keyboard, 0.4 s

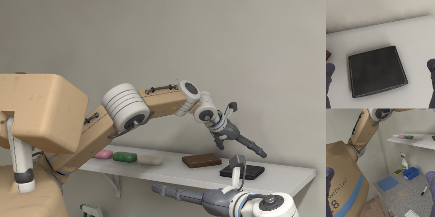R 34 354 984, -52 7 85, 83 28 48, 126, tips 0 -74 146, 0 74 147. L 206 443 1561, 48 69 54, 73 1 -68, 126, tips 0 75 146, 0 -74 147. Camera 525, -1 19 98, 100 6 0

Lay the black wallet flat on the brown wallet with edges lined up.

L> d1 f2 w2 q1 l1
